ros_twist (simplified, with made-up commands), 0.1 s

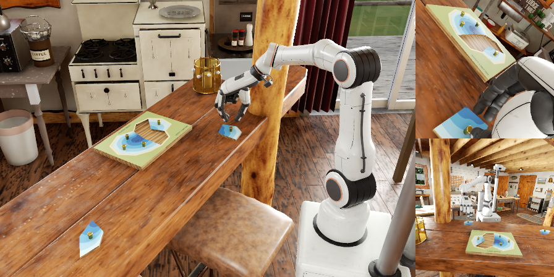R 486 -344 76, 5 0 -100, 99 9 5, 21, tips 21 45 176, 34 87 178, 9 87 178, -14 57 93, -30 56 84. Base. Camera 249 1023 895, 20 -81 -55, -97 -23 0

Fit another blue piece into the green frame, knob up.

twist: {linear: {x: -0.004, y: -0.002, z: -0.036}, angular: {x: 0.00, y: 0.00, z: 0.00}}
gripper: {position: 0.021}
thumb: {thumb_x: 0.000, thumb_y: 0.000, thumb_z: 0.000}
index: {index_x: 0.000, index_y: 0.000, index_z: 0.000}
middle: {middle_x: 0.000, middle_y: 0.000, middle_z: 0.000}
ring: {ring_x: 0.000, ring_y: 0.000, ring_z: 0.000}
little: {little_x: 0.000, little_y: 0.000, little_z: 0.000}
cmd_vel: {linear: {x: 0.000, y: 0.000}, angular: {z: 0.00}}
